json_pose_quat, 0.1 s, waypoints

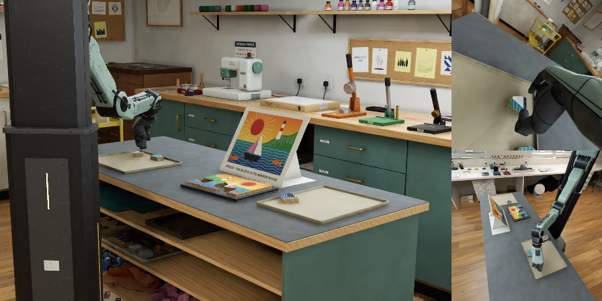R 787 -80 39, 0 0 -100, 91 41 0, 28, tips 22 24 129, 22 90 130, 8 52 89, -13 48 79. Base. Camera -2019 -658 599, 98 7 -20, 7 -100 0
{"arm": {"position": [0.787, -0.080, 0.039], "rotation": [0.001, -0.541, -0.841, 0.000], "gripper": 0.028, "thumb": [0.022, 0.024, 0.129], "index": [0.022, 0.090, 0.130], "middle": [0.008, 0.052, 0.089], "ring": [-0.013, 0.048, 0.079]}, "base": [0.000, 0.000, 0.000]}

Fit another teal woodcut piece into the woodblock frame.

{"arm": {"position": [0.787, -0.080, 0.025], "rotation": [0.000, -0.543, -0.840, -0.001], "middle": [0.008, 0.052, 0.090]}}
